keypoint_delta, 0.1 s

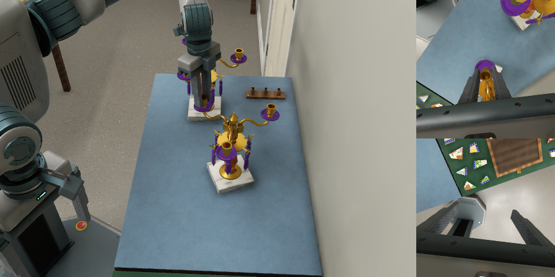R -258 641 384, 0 100 0, -50 0 -87, 128. L -14 812 970, 5 100 -5, 64 0 77, 28. Base. Camera 1821, 0 71 71, 100 0 0

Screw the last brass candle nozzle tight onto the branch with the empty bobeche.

R500500500 L501500498504499486493501518 B500500500
